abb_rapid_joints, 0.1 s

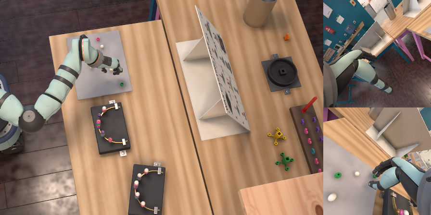R joints 74 70 -48 98 85 -98 94, 625 -312 64, 0 0 -100, 94 -35 0, 22, tips 13 22 104, 20 56 105, 5 56 105. L joints 109 75 -45 104 131 -128 99, 514 226 314, 0 0 -100, -100 0 0, 81, tips 13 10 103, 18 -89 104, 3 -90 105. Torso joints 161. Base. Camera 341 -1144 1874, 21 32 -92, 93 -34 9
T_ROB_R: MoveAbsJ [74.1,69.9,-48.1,98.1,84.5,-98.3,93.8], vmax, fine, tool0;
T_ROB_R: g_MoveTo 21.7;
T_ROB_R: Set_thumb [12.7,22.1,104.3];
T_ROB_R: Set_index [20.1,56.4,105.4];
T_ROB_R: Set_middle [5.3,56.4,105.1];
T_ROB_L: MoveAbsJ [108.6,75.3,-45.1,104.2,131.2,-128.0,98.6], vmax, fine, tool0;
T_ROB_L: g_MoveTo 80.6;
T_ROB_L: Set_thumb [12.8,10.3,103.3];
T_ROB_L: Set_index [17.8,-89.0,104.3];
T_ROB_L: Set_middle [3.4,-89.5,105.2];
Set_torso [161.2];
Set_base [0.0,0.0,0.0];

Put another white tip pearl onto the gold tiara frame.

T_ROB_R: MoveAbsJ [74.7,65.2,-49.6,95.9,81.3,-97.8,94.4], vmax, fine, tool0;
T_ROB_R: g_MoveTo 21.9;
T_ROB_R: Set_thumb [12.5,22.1,104.2];
T_ROB_R: Set_index [20.7,55.7,105.3];
T_ROB_R: Set_middle [5.4,56.3,104.9];
T_ROB_L: MoveAbsJ [108.6,75.3,-45.1,104.2,131.2,-127.9,98.6], vmax, fine, tool0;
